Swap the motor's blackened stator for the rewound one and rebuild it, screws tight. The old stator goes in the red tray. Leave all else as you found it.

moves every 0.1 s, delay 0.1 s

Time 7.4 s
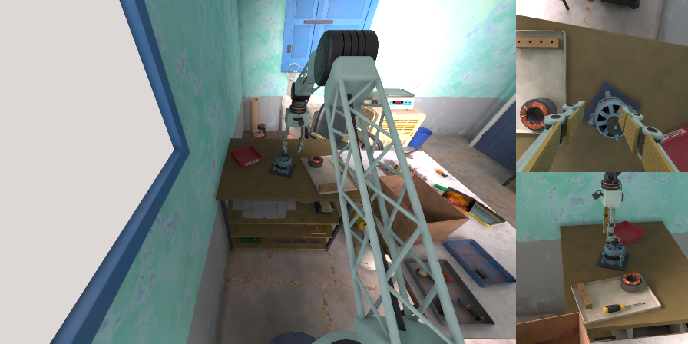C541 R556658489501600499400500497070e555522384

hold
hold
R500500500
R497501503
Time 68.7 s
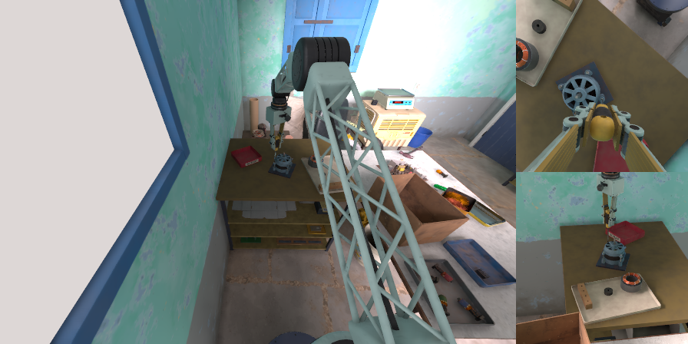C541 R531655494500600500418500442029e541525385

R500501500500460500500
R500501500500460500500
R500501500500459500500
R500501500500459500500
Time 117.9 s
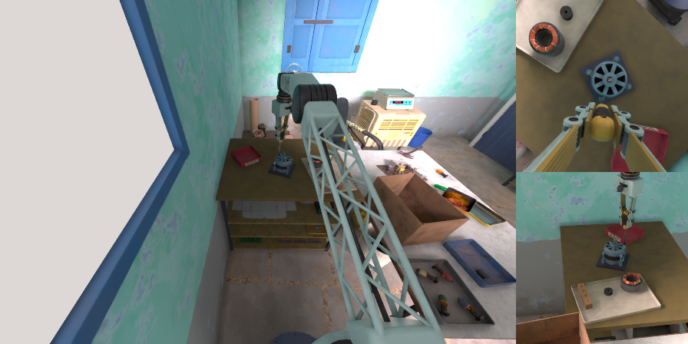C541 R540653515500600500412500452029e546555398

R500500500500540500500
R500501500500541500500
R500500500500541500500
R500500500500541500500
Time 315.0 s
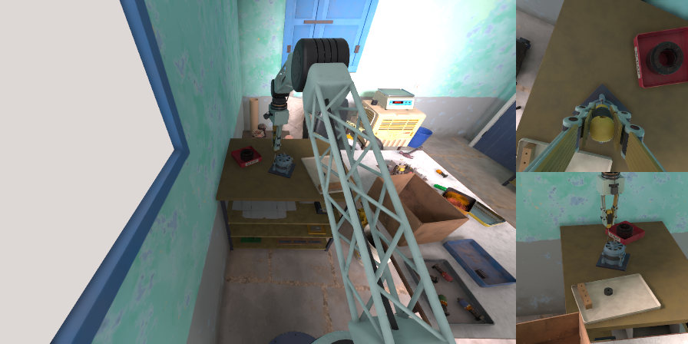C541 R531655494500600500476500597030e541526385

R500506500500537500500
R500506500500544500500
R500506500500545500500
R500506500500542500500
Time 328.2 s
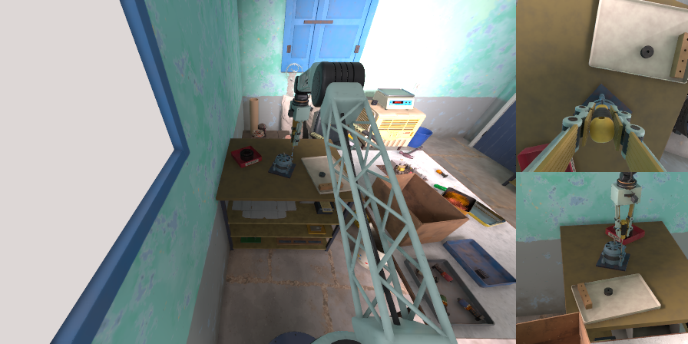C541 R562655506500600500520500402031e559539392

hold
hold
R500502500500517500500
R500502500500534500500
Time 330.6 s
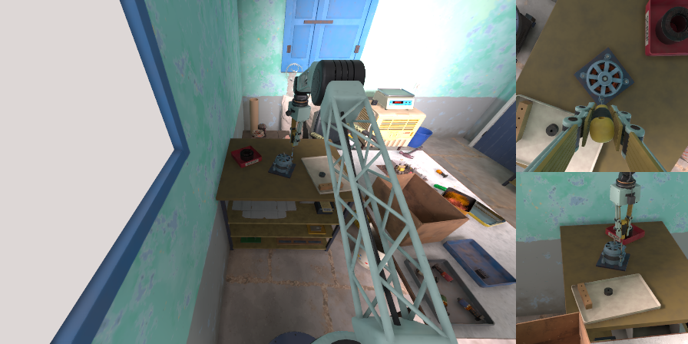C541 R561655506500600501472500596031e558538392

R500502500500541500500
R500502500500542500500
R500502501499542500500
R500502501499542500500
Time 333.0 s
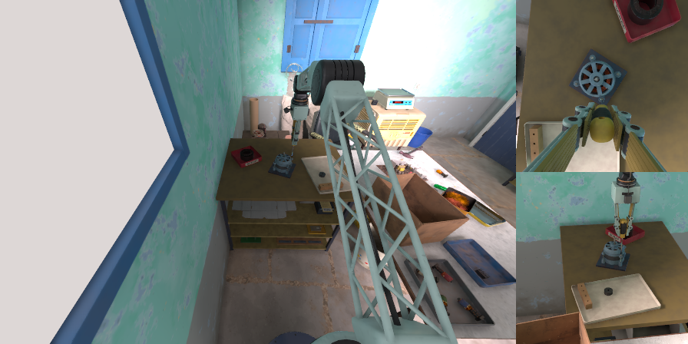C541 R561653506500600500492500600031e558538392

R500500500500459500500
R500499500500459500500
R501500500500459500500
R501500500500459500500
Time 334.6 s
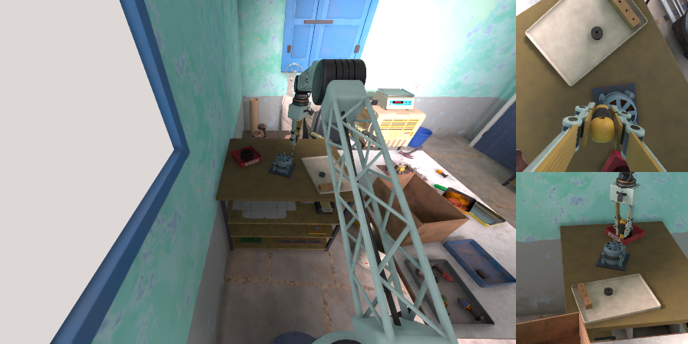C541 R562654506500600500443500418031e559538392

R500500501500460500500
R500500500500459500500
R500501500500464500500
R500504500500473500500
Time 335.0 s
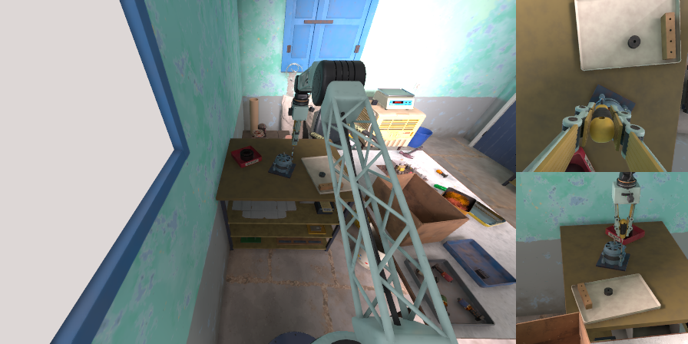C541 R562654506500600500500500400031e559538392

R500505500500484500500
R500503500500493500500
hold
hold
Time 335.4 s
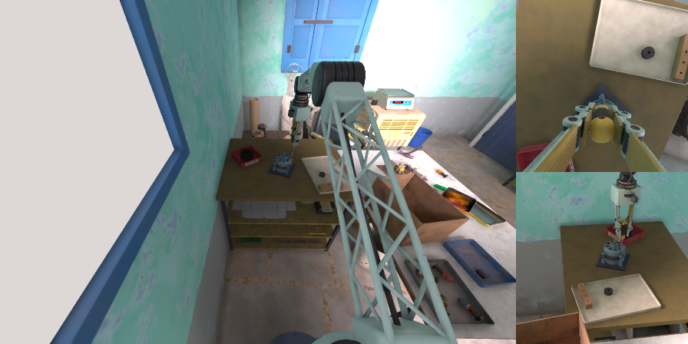C541 R562655506500600500521500402031e559539392

R500502500500517500500
R500502500500534500500
R500502500500541500500
R500502500500542500500
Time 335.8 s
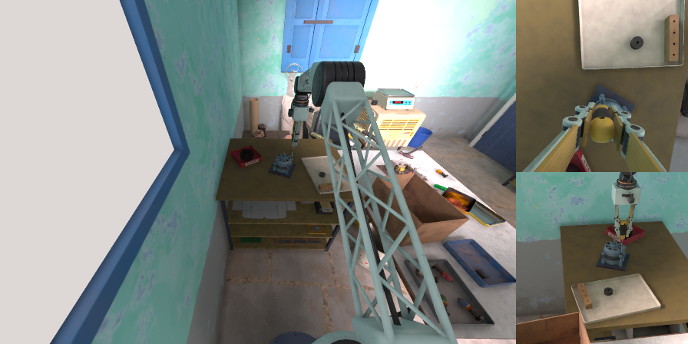C541 R562655506500600500489500401031e559539392

R500502499500542500500
R500502499500542500500
R500502500500542500500
R500502500500542500500
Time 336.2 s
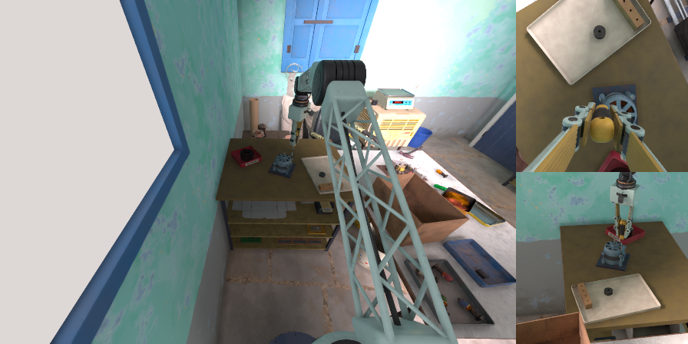C541 R562655506500600501434500425031e559538392

R500502500500541500500
R500502499500541500500
R499502500500542500500
R499502500500542500500
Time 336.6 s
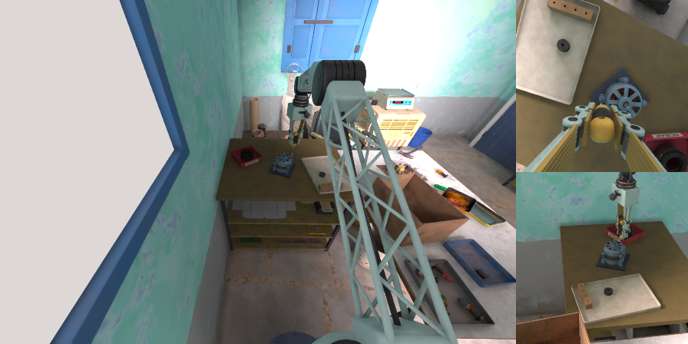C541 R562655506500600500403500476031e559538392

R499502500500541500500
R500502500500541500500
R500502499500542500500
R500502500500541500500
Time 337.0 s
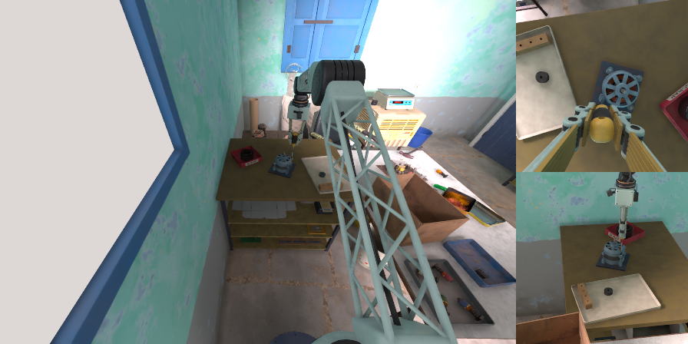C541 R561655506500600501407500536031e559538392

R500502500500541500500
R499502500500542500500
R499502500500542500500
R500502500500541500500
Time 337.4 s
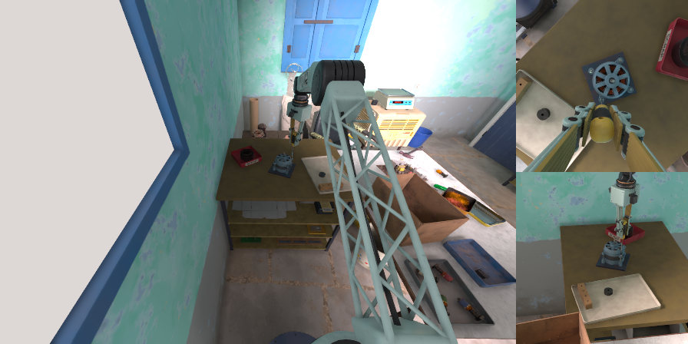C541 R561655506500600501444500583031e558538392

R500502500500541500500
R500502500500541500500
R500502500500541500500
R500502500500541500500
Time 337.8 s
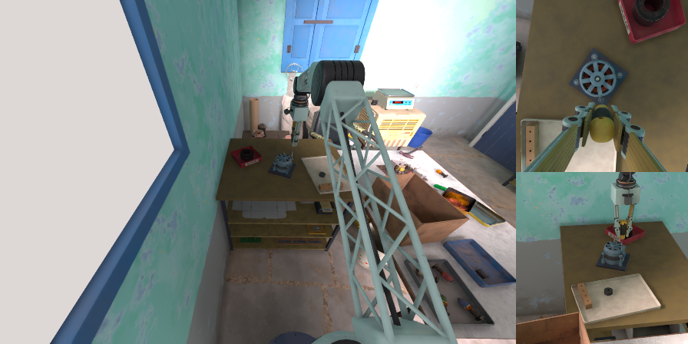C541 R561655506500600500501500600031e558538392

R500502500500542500500
R500502500500542500500
R500502501500541500500
R500502500500541500500
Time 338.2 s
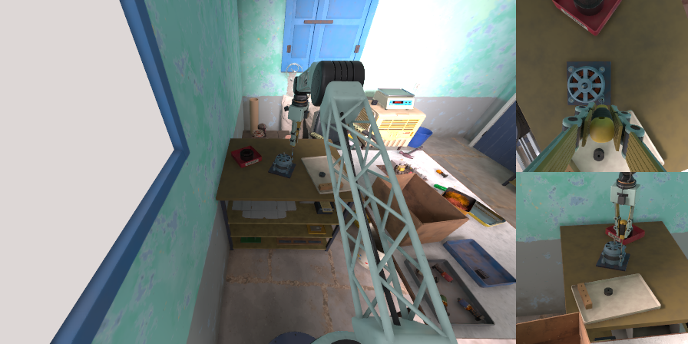C541 R561655506500600500559499581031e558539392

R500502501500541500500
R500502500500541500500
R500502500500538500500
R500502500500526500500
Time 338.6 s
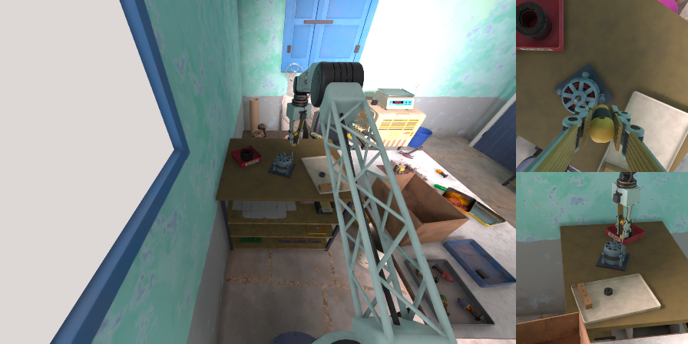C541 R561655506501600500594500533031e558539392

R500501500500513500500
R500498500500501500500
R500496500500490500500
R500495500500475500500
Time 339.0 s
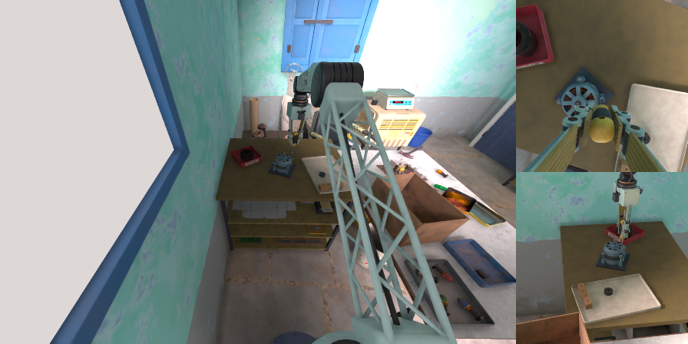C541 R561655506501600500598500520031e558540392

R499497500500464500500
R499498499500460500500
R500499499500460500500
R500500500500460500500
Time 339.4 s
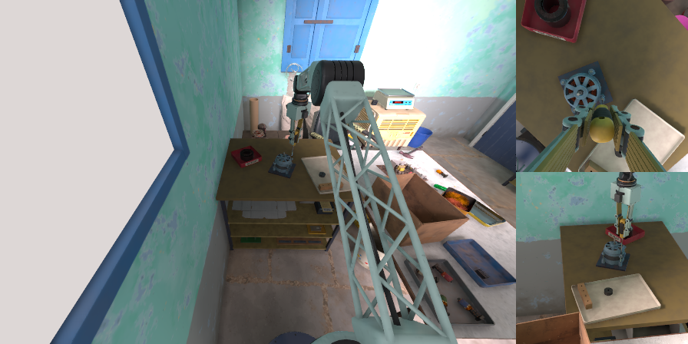C541 R561653506501600500575499567031e558538392

R500500500499460500500
R500500500499459500500
R500500500500459500500
R500500499500460500500
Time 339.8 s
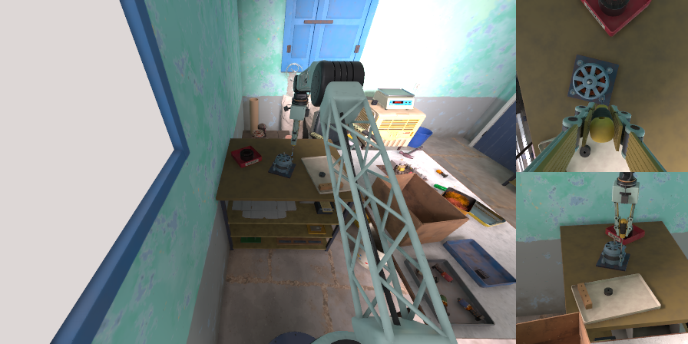C541 R561654506501600500523500597031e558539392

R500499499500460500500
R500500500500460500500
R500500500500460500500
R500500500500460500500
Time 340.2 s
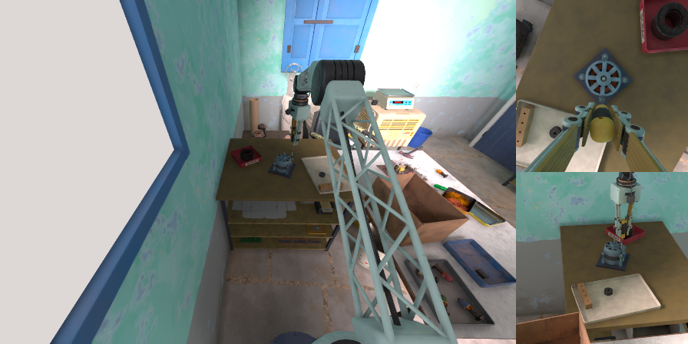C541 R561654506500600500464500593031e558538392

R500500500500459500500
R500500500500459500500
R501500499500460500500
R501500499500460500500
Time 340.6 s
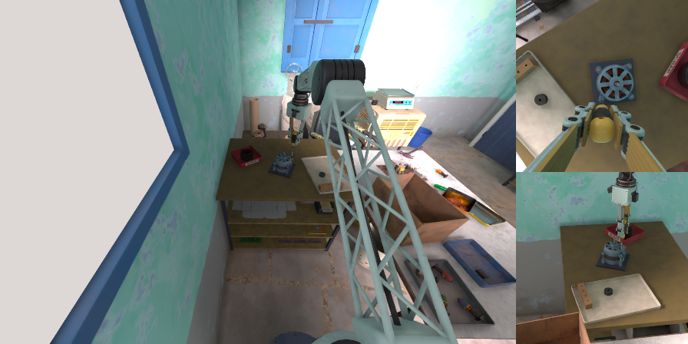C541 R561654506500600500417500555031e558538392

R501500500500460500500
R500501500500459500500
R500502500500465500500
R500505500500474500500
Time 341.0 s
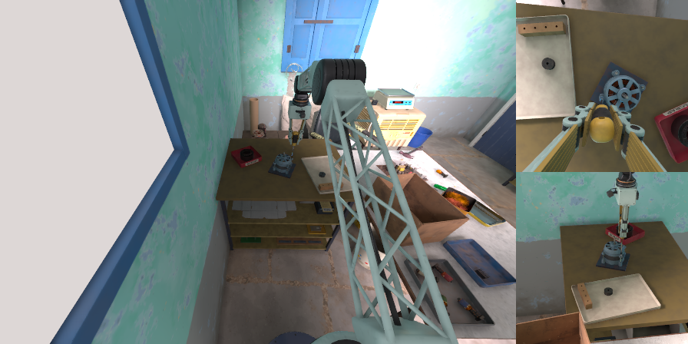C541 R561654506500600501400500499031e559537391

R500505500500485500500
R500503500500494500500
hold
hold
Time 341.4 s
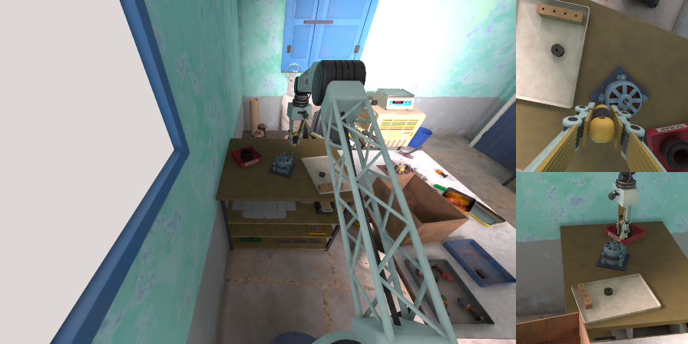C541 R561655506500600500402500479031e559538392

R500502500500518500500
R500502500500535500500
R500502500500542500500
R500502500500543500500
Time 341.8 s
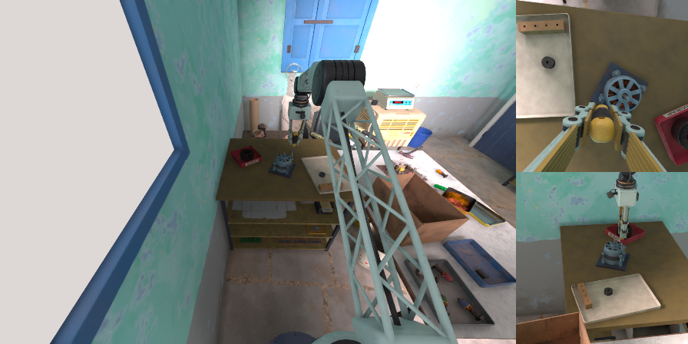C541 R561655506500600500401500511031e559538392

R499502500500543500500
R499502500500542500500
R499502500500541500500
R500502500500541500500
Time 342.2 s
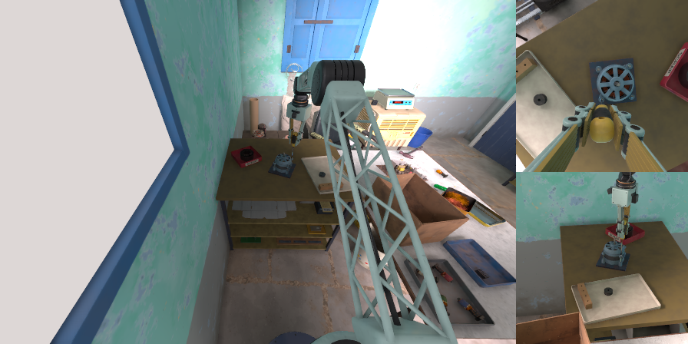C541 R561655506500600501426500567031e558538392

R500502500500541500500
R500502500500541500500
R500502500500542500500
R500502501500543500500
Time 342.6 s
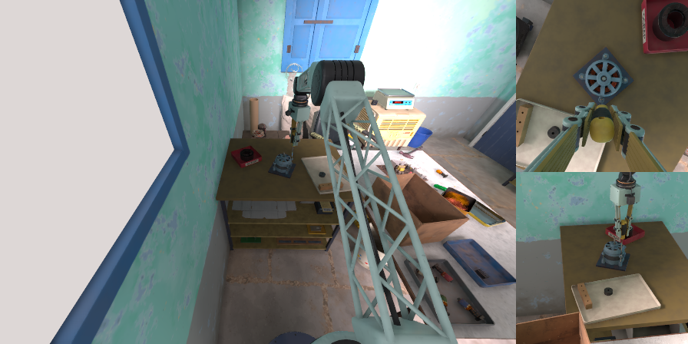C541 R561655506500600500476500597030e558538392

R500502500500543500500
R500502501500543500500
R500502500500542500500
R500502501500543500500
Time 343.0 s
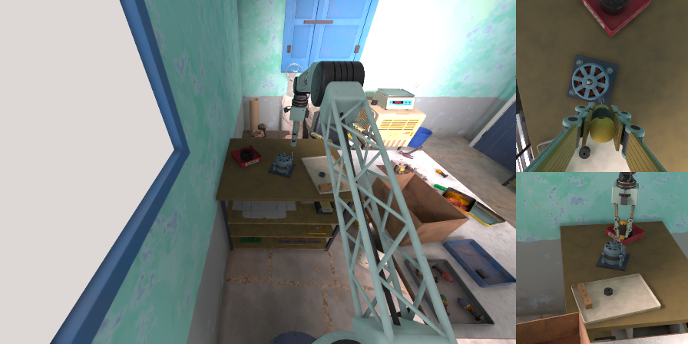C541 R561655506500600500538500593030e558539392

R500502500500543500500
R500502501500543500500
R500502500500542500500
R500502500500542500500
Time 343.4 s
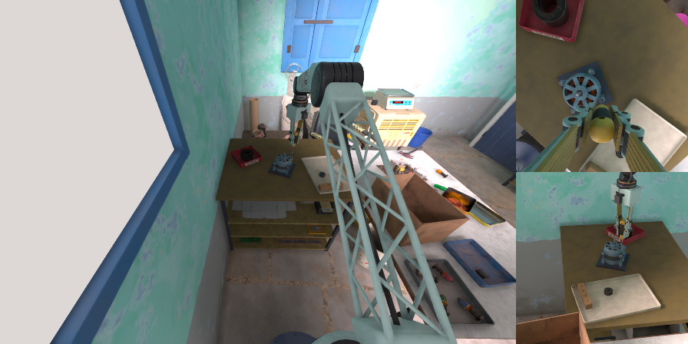C541 R561655506500600500585500553031e558540392

R500502500500532500500
R500502500500519500500
R500499500500506500500
R500497500500496500500
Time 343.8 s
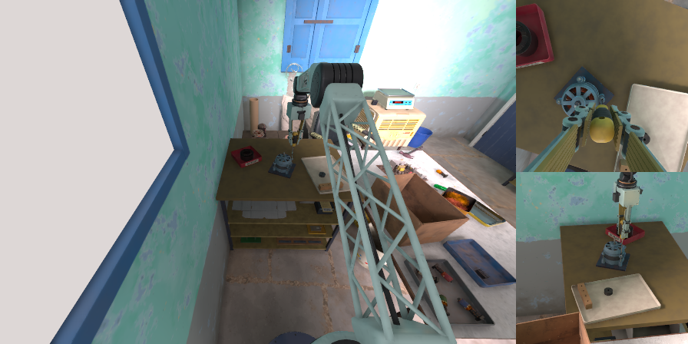C541 R561655506500600500598500518031e558540393

R500495500500482500500
R500496500500468500500
R499497499500461500500
R499499500500460500500
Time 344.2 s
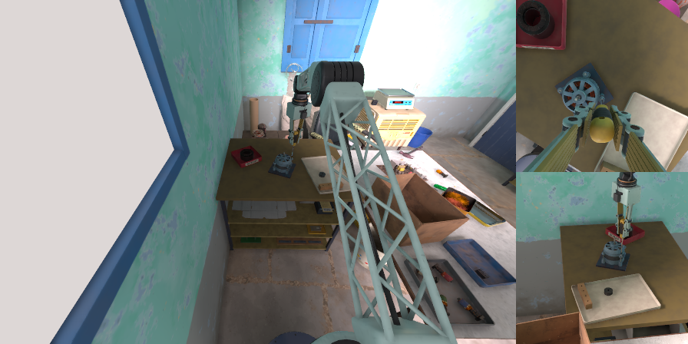C541 R561654506501600500587500550031e558539392

R500499500500459500500
R500500500500459500500
R500500499500460500500
R500500500500460500500
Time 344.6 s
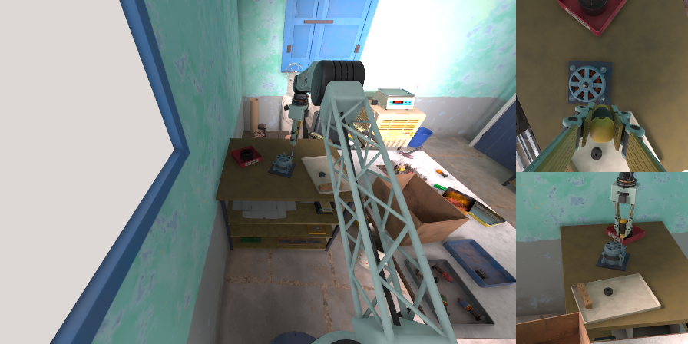C541 R561654506500600500543500591031e558538392

R500499500500459500500
R500500500500459500500
R500500499500459500500
R500500499500459500500
